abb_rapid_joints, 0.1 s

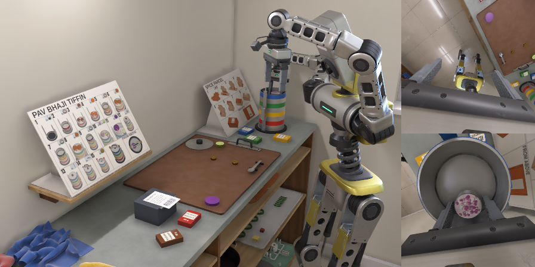R joints 77 133 -85 70 109 -90 -99, 10 -700 188, 13 9 -99, 59 -81 0, 60. L joints 158 13 -130 67 -26 106 -141, 389 109 507, 0 0 -100, 0 -100 0, 110. Torso joints 478. Base. Camera 1001 1452 928, -24 -89 -38, -97 26 0
T_ROB_R: MoveAbsJ [76.8,132.7,-84.7,69.7,109.0,-90.1,-98.7], vmax, fine, tool0;
T_ROB_R: g_MoveTo 59.8;
T_ROB_L: MoveAbsJ [157.9,12.8,-129.7,67.0,-25.9,106.1,-141.0], vmax, fine, tool0;
T_ROB_L: g_MoveTo 110.0;
Set_torso [477.8];
Set_base [0.0,0.0,0.0];

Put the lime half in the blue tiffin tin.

T_ROB_R: MoveAbsJ [75.3,132.9,-81.9,69.3,109.4,-92.1,-98.6], vmax, fine, tool0;
T_ROB_R: g_MoveTo 65.8;
T_ROB_L: MoveAbsJ [158.0,12.9,-129.8,67.1,-26.0,106.0,-141.1], vmax, fine, tool0;
